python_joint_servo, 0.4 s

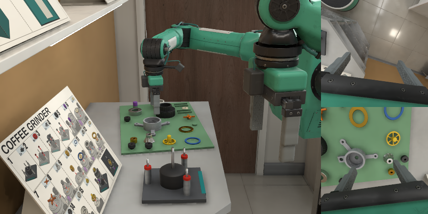R joints 95 44 -89 112 -86 93 -112, 534 -180 1003, 1 -1 -100, 0 100 -1, 86. L joints 166 80 -137 99 -74 116 -162, 430 558 1201, 0 0 -100, 0 100 0, 110. Torso joints 608. Camera 674 1087 1457, -12 -93 -34, -99 13 -3
right.servo_j([1.660, 0.766, -1.561, 1.947, -1.500, 1.619, -1.963])
right.gripper.move(0.086)
left.servo_j([2.893, 1.393, -2.393, 1.737, -1.299, 2.017, -2.828])
left.gripper.move(0.110)
torso.move(0.608)

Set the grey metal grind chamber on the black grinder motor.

right.servo_j([1.586, 0.913, -1.580, 1.953, -1.577, 1.579, -2.468])
left.servo_j([2.892, 1.393, -2.394, 1.735, -1.301, 2.016, -2.829])
